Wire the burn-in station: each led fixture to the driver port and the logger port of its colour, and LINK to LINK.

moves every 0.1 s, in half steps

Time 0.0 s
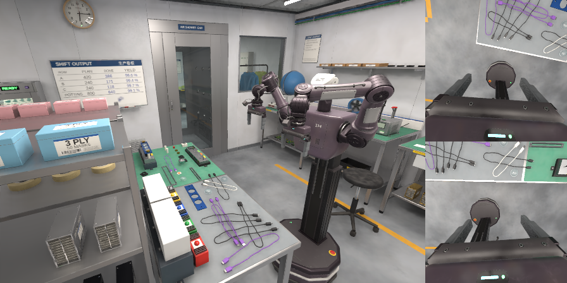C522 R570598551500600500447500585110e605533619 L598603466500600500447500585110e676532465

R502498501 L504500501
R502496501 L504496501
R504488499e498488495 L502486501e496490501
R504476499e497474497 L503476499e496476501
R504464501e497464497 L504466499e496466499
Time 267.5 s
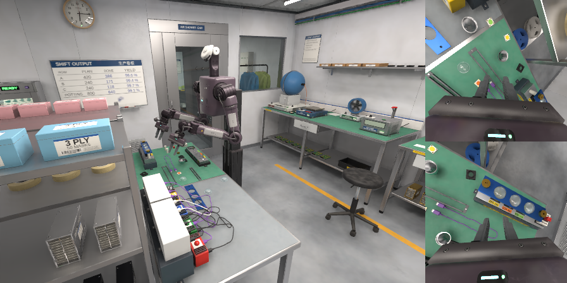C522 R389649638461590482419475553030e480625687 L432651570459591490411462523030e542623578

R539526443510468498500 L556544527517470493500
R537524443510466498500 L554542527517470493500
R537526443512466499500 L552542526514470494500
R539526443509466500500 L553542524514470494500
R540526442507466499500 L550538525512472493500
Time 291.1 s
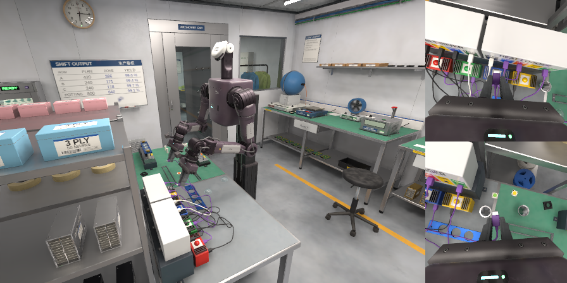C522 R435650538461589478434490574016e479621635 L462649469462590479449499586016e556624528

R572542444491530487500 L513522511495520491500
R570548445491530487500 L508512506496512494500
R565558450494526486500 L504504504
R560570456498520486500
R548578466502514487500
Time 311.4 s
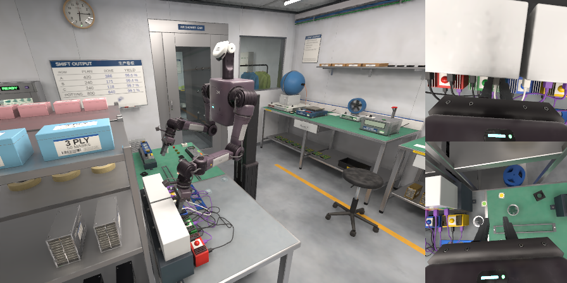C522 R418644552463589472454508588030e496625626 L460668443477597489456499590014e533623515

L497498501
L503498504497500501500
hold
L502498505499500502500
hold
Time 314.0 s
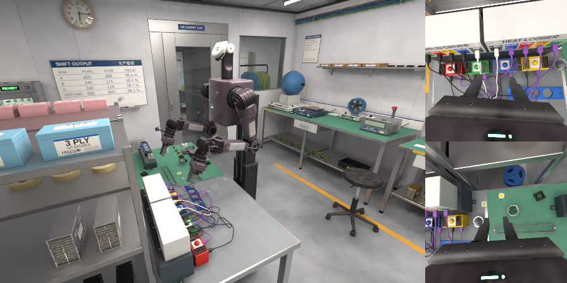C522 R418644552463589472454508588030e497625626 L472647468462589476469512594060e560622536

hold
hold
hold
hold
hold
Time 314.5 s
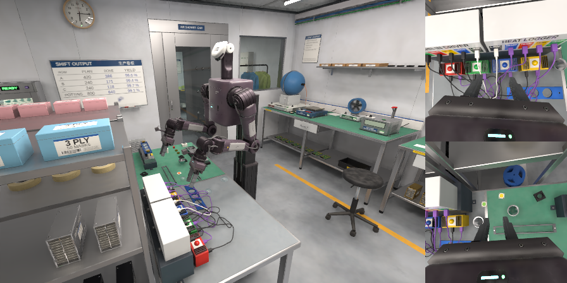C522 R417644552463589472454508588030e497625626 L472647468462590476469512594060e561622536

hold
hold
hold
hold
hold
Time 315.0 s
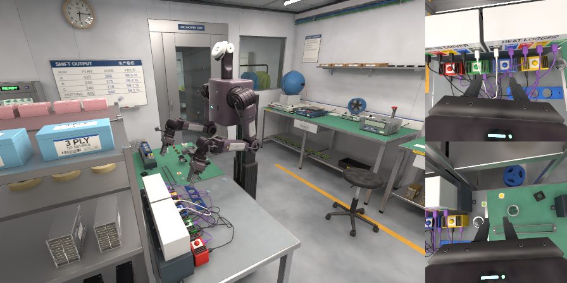C522 R417644552463589472454508588030e497625626 L472647468462590476469512594060e561622536

hold
hold
hold
hold
hold
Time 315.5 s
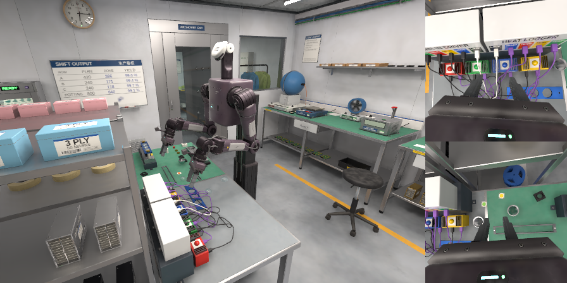C522 R417644552463589472454508588030e497625626 L472647468462590476469512594060e561622536

done
